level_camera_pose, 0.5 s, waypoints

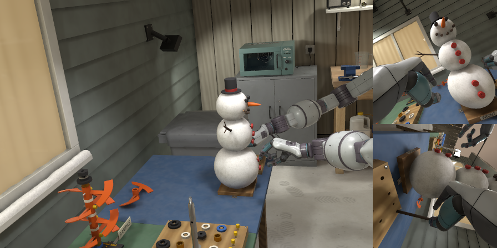R 193 780 1909, -91 31 28, -33 -13 -93, 12, tips 21 35 153, 23 81 155, 9 54 93. L 275 723 1561, -61 72 33, 71 68 -17, 12, tips 22 -35 153, 23 -81 155, 9 -54 93. Base. Camera 914, -3 32 95, 99 10 0
R548695727409531528467487407012t500500500i500500500m500500500 L569681640439572533571568483012t500500500i500500500m500500500 B500500500

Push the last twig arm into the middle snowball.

R536695732409531529466488407013i500501500
